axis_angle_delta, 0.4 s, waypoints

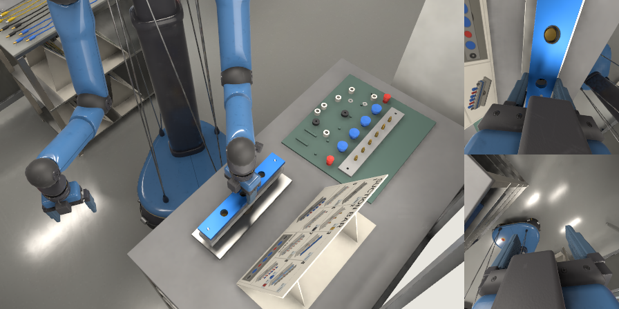R 445 -378 115, 0 0 -100, 0 -100 0, 94. L 526 108 107, 0 1 -100, -85 -53 0, 52. Base. Camera 1078 -38 1207, -53 12 -84, 27 96 -4

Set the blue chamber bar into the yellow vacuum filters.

right position: 0.0 0.0 0.0
left position: -0.1 0.0 -0.8; gripper: 4.2
base: 0.0 0.0 0.0
